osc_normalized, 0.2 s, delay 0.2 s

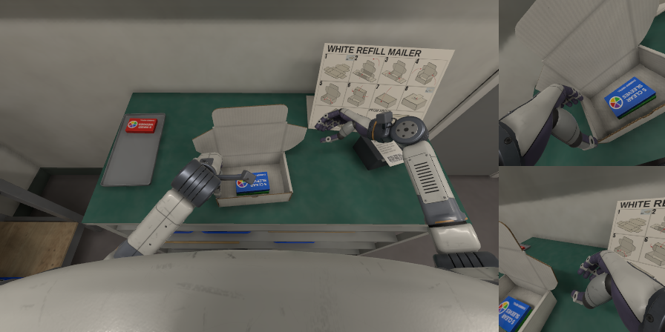R 546 -226 952, -3 71 -70, 98 14 10, 34, tips 15 23 125, 21 71 125, 4 71 125, -13 72 122, -27 74 109. L 403 93 915, 1 -1 -100, -100 -7 -1, 81, tips 15 2 124, 21 -95 125, 4 -95 125, -13 -96 122, -28 -96 106. Base. Head 0 60. Camera 116 1 1485, 50 0 -87, 0 -100 0

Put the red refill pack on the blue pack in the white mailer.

[0.000, 0.000, 0.000, 0.000, 0.000, 0.000, 0.30, 0.000, 0.000, 0.000, 0.000, 0.000, 0.000, 0.000, 0.000, 0.000, 0.000, 0.000, 0.000, 0.000, 0.000, 0.000, 0.054, 0.268, -0.017, -0.001, -0.002, 0.026, -0.69, 0.000, 0.000, 0.000, 0.000, 0.000, 0.000, 0.000, 0.000, 0.000, 0.000, 0.000, 0.000, 0.000, 0.000, 0.000, 0.000, 0.000, 0.000, 0.000, 0.000]
